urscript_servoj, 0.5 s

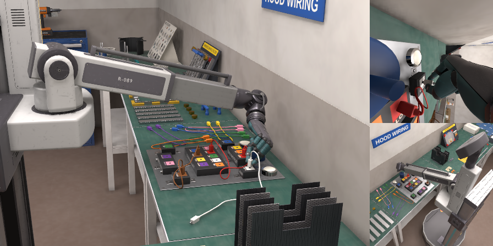R joints -13 75 220 -49 -100 61, 656 -13 56, -58 -34 -74, 50 -87 1, 0, tips 14 37 121, 17 59 122, 7 33 70, -8 29 64, -18 31 57. Torso joints 698. Base. Camera 225 -1384 678, 14 93 -33, 99 -15 0
servoj([-0.2188, 1.3012, 0.220, -0.8505, -1.7413, 1.0612])
rq_move(255)
set_thumb([0.014, 0.037, 0.121])
set_index([0.017, 0.059, 0.122])
set_middle([0.007, 0.033, 0.070])
set_ring([-0.008, 0.029, 0.064])
set_little([-0.018, 0.031, 0.057])
set_torso([0.698])
set_base([0.000, 0.000, 0.0000])

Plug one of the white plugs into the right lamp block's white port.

servoj([-0.1928, 1.3258, 0.167, -0.7518, -1.5427, 1.1955])
set_thumb([0.017, 0.052, 0.115])
set_index([0.019, 0.044, 0.117])
set_ring([-0.009, 0.029, 0.063])
set_little([-0.017, 0.031, 0.058])
